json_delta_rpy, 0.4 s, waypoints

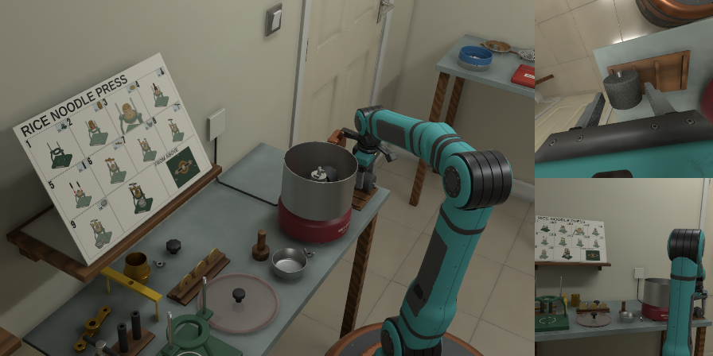R 360 -379 49, -1 -14 -99, 8 99 -14, 70. Camera -34 1256 1189, 33 -75 -58, -89 -44 6

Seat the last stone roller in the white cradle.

{"arm": {"position": {"x": -0.3, "y": -0.4, "z": -5.4}}}
